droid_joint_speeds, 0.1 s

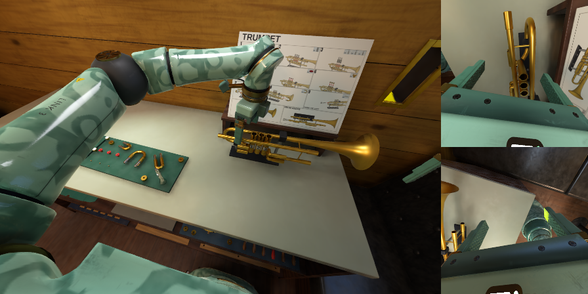R joints 90 79 -66 125 -130 133 -122, 361 -360 240, -1 0 -100, -87 -50 1, 110. L joints 102 12 -91 77 -125 111 -80, 532 34 192, 4 3 -100, 95 -32 3, 110. Torso joints 331. Base. Head 15 48. Camera 145 21 525, 65 17 -74, 26 -97 0

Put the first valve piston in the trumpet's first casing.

[0.01, -0.02, 0.00, 0.00, -0.01, 0.01, 0.01, 0.00, 0.03, 0.85, -0.18, 0.95, -0.05, -0.19, -0.28, 0.00, 0.000, 0.000, 0.000, 0.00, 0.00, 0.00]
